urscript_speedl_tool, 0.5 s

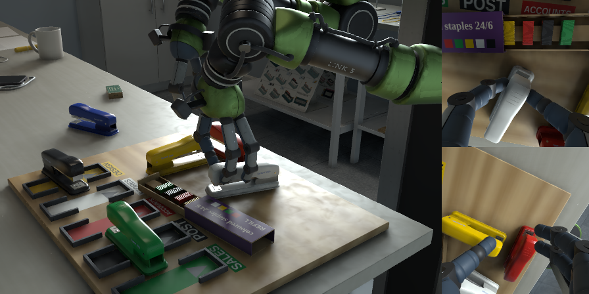R -55 304 898, 0 100 0, 41 0 91, 47, tips 0 -33 145, 12 32 147, -12 31 147. L 1 353 724, 5 100 -6, -62 8 78, 32, tips 0 20 143, 12 -16 150, -12 -41 147. Camera 1160, 0 40 92, 100 1 0

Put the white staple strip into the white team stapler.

speedl(in_tool([0.000, 0.000, 0.000, 0.00, 0.00, 0.00]), a=5) # right
rq_move(160) # right
set_thumb([0.000, 0.000, 0.000]) # right
set_index([0.000, 0.000, 0.000]) # right
set_middle([0.000, 0.000, 0.000]) # right
speedl(in_tool([0.000, 0.000, 0.001, 0.00, 0.00, 0.00]), a=5) # left
rq_move(179) # left
set_thumb([0.000, 0.012, 0.002]) # left
set_index([0.000, -0.016, 0.002]) # left
set_middle([0.000, 0.001, 0.000]) # left
